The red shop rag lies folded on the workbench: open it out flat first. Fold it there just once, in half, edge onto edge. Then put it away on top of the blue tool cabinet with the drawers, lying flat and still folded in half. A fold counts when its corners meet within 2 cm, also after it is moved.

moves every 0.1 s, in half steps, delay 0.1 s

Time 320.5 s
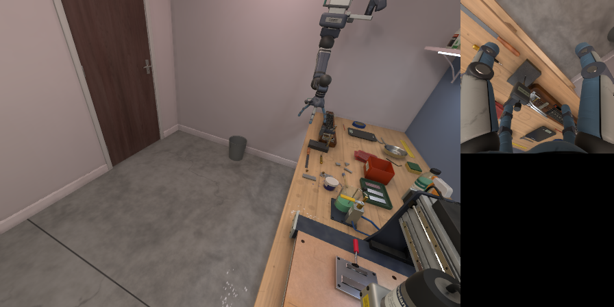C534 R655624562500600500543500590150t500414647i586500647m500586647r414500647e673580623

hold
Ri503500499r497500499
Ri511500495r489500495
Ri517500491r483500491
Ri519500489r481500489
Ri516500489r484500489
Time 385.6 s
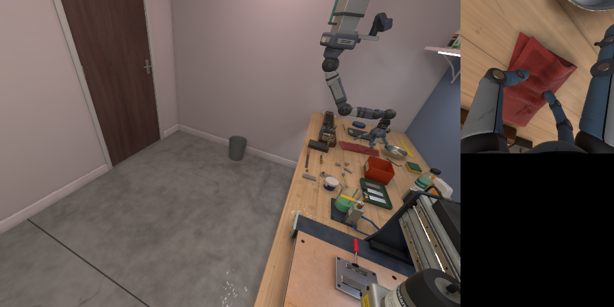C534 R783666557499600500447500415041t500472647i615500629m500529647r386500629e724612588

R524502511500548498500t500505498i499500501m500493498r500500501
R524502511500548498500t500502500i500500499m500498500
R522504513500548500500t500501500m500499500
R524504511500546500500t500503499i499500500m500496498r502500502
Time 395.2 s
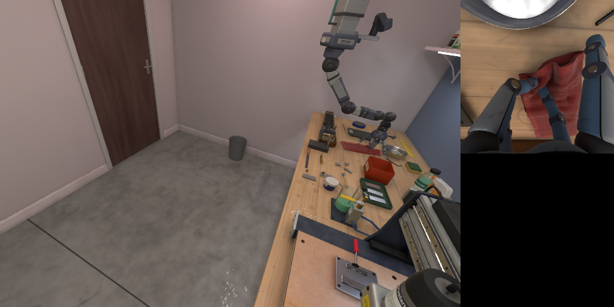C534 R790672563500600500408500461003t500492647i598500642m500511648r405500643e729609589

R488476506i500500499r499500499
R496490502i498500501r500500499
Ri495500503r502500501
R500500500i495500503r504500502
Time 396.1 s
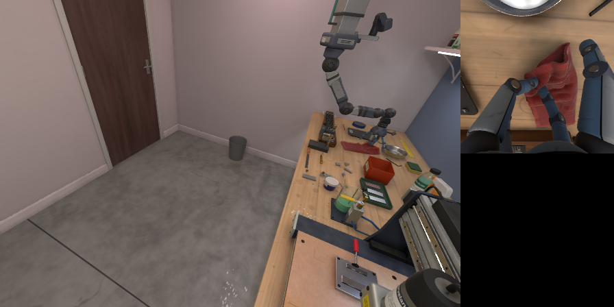C534 R788666564500600500408500461003t500492647i591500645m500511648r409500645e727611590

R508496500t500499499i517500490m500498498r483500490
R506496500t500499500i516500490m500500499r484500490
R502498502i511500491r490500492
R502498502i507500494r494500495
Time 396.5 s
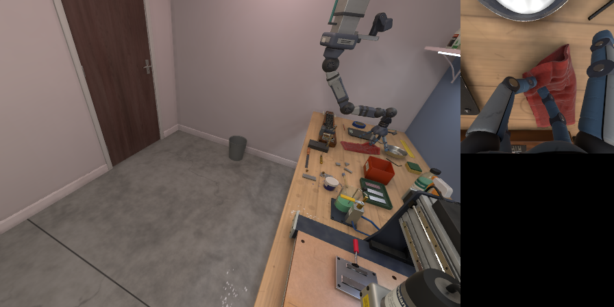C534 R789665564500600500408500461005t500490647i607500635m500511647r393500636e728610590

Rt500500499
hold
Rt500501499i504500496m501499499r496500496
Ri503500497
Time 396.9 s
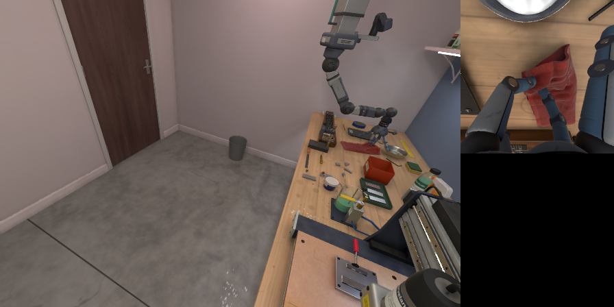C534 R789665565500600500408500461006t500489647i612500631m500511647r388500632e728610590

Rm501499499r497500497
Rm500498499r496500496
Rr496500496
R500494500
R500486500
R500484502
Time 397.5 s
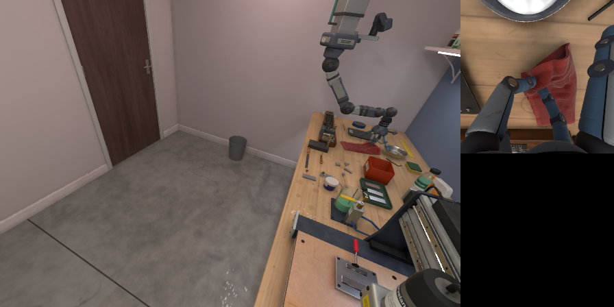C534 R789664565500600500408500461005t500489646i612500631m500510646r389500632e728610590

R500484502m500499500
R500490502
R500496500t500501500
hold
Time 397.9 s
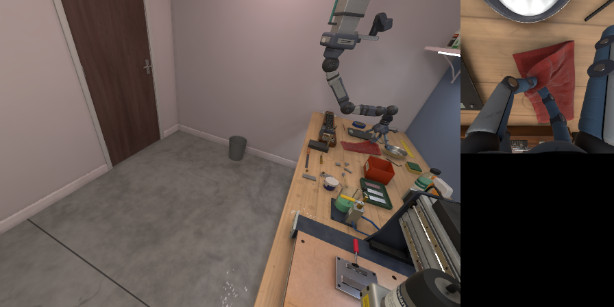C534 R789662565500600500408500461005t500490647i612500631m500510647r389500632e728610590

hold
Rm499499500
R502504502
R506514506
R510522510
R510526510
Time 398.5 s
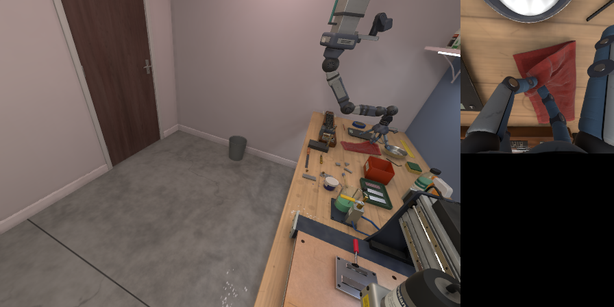C534 R790663566500600500408500461005t500490647i612500631m500510647r389500632e728610590

R508520508
hold
Rm500498499
R500500500
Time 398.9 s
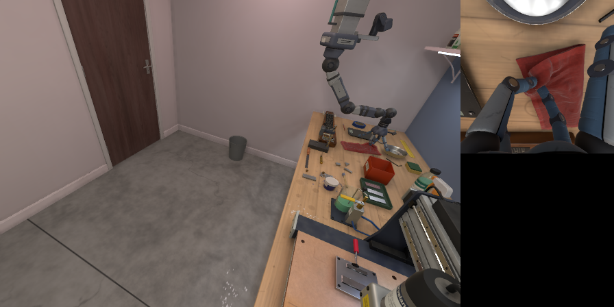C534 R791667567500600500408500461005t500490647i612500631m500510647r389500632e729610591

hold
Rt500498499m500502499
Rt500494499m500506499
Rt500489499m500511499
Rt500489500m500512500
Rt500489501m500512501
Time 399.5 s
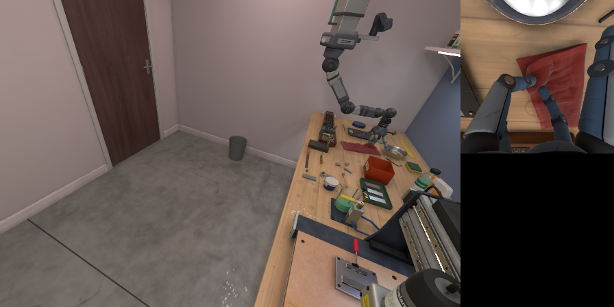C534 R791667567500600500408500461015t500484646i612500631m500515646r389500632e729610591

Rt500490501m500512501
Rt500490501m500511501
hold
Rt500497500
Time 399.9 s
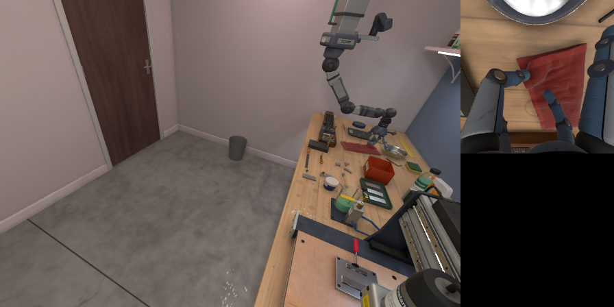C534 R791667567500600500408500461043t500470647i612500631m500529646r389500632e729610591

hold
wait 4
R500496500
R500490500
R500482500
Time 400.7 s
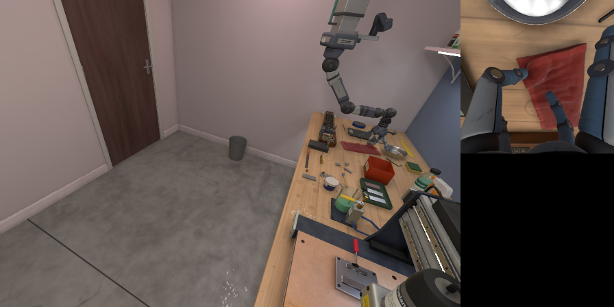C534 R791667567500600500408500461050t500467647i612500631m500533647r389500632e729610591

R500476500
R500480500
R500490500
hold
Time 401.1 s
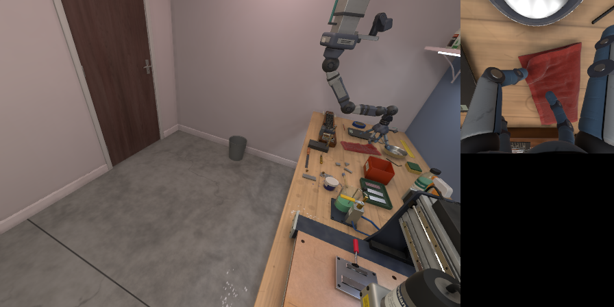C534 R791662567500600500408500461050t500467647i612500631m500533647r389500632e729609591

hold
hold
R502518502t500497500m500502500
R504536502t500496500m500504500
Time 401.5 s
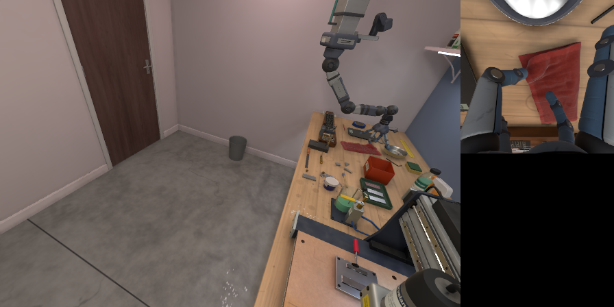C534 R791662567500600500408500461050t500467647i612500631m500533647r389500632e730609591

R502540502
R502536502
R500534502
R500528500
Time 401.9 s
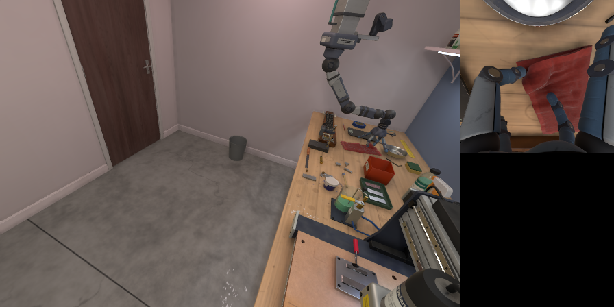C534 R792671568499600500408499461057t500463647i612500631m500537647r389500632e730609591

R500516500
hold
hold
hold
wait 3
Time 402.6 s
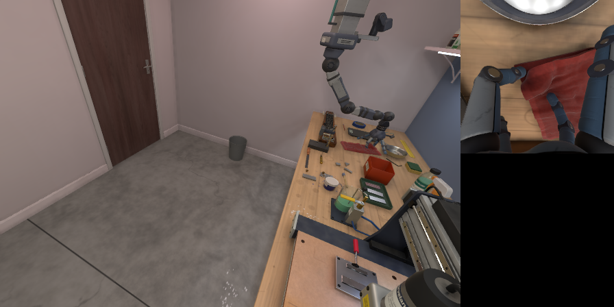C534 R792674568499600500408500461058t500463647i612500631m500537646r389500632e729610591

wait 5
Rm501500499
Rt500501500i502500498m501499500r497500497
R498502498t500504500m500496500
R496502498t500506500m500492500
R494500498t500505500m500490500
R494500498t500505500m500495500
R494498496t500505500m500495500
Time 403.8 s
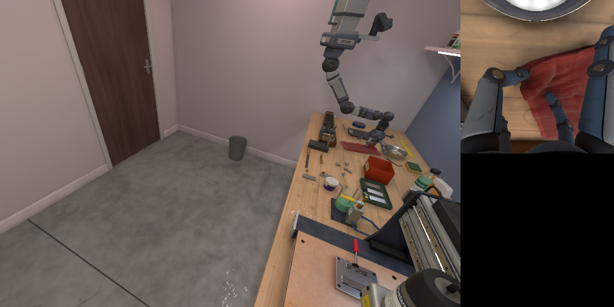C534 R791674568500600500408500461045t500469647i612500632m500530647r389500633e729610591

R494494496t500504499m500496499
R494492498t500507498i500500499m500491497r499500499
R494490498t500508497i496500503m500489496r503500502
R494488498i494500505r505500504
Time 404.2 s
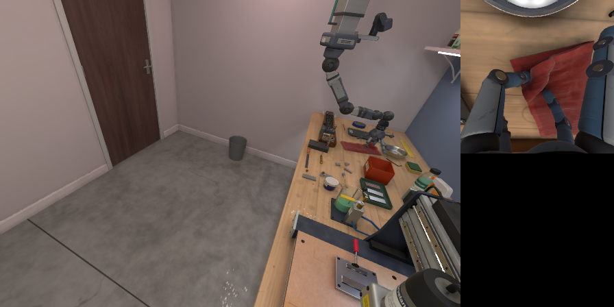C534 R789672567500600500408500461031t500476645i610500633m500523645r391500634e728611591

R496486498t500496502i508500493m500505503r492500493
R496490500i510500492
Rt500495502i508500493r491500492
Rm500503501
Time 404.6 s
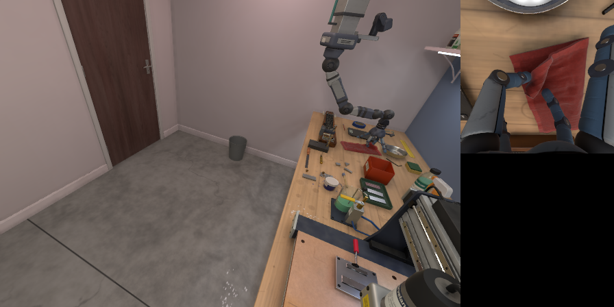C534 R788670567500600500408500461033t500475647i613500631m500524646r387500631e727612591

hold
Rt500501500m500498500r498500498
Rt500505500m500495500
Rm500494500
Rt500505500m500494500
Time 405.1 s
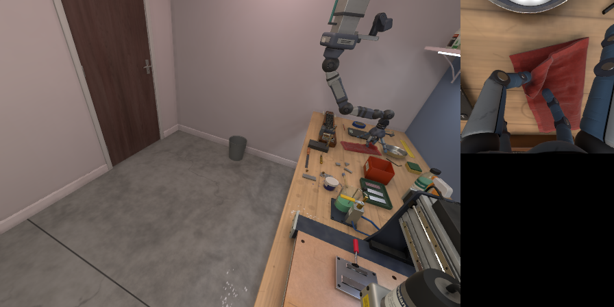C534 R788670567500600500408500461030t500477647i615500629m500523647r388500632e727612591

Rt500505500m500494500
Rt500505500m500494500
Rt500505500m500494500
Rt500505500m500494499
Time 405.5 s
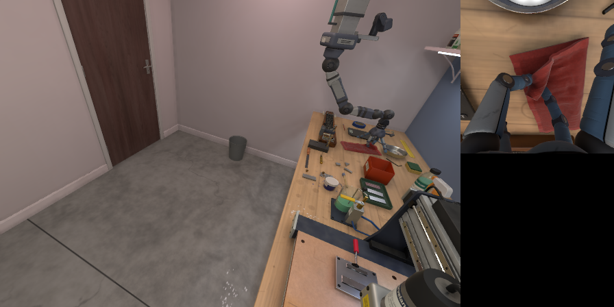C534 R788670567500600500408500461017t500483647i615500629m500516647r388500632e727612591

Rt500505500m500494499
Rt500505500m500494500
Rt500505500m500495500
Rt500506500m500494500
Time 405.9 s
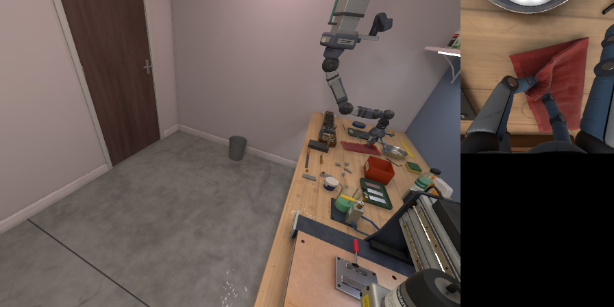C534 R788670567500600500408500461005t500489647i615500629m500510647r388500632e727612591

Rt500507499m500493499
Rt500508498m500491500
Rt500507497m500492496
Rt500512494i496500503m500485492r499500499
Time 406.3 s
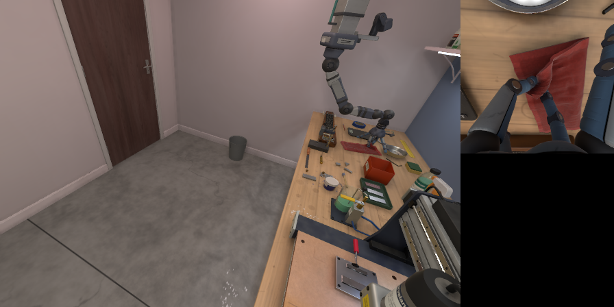C534 R788670567500600500408500461003t500490649i615500629m500509650r388500632e727612591

Rt500514493i494500505m500482489r503500503
Ri494500505r506500505
Ri494500505r507500505
Ri494500505r506500505
Ri493500505r505500503
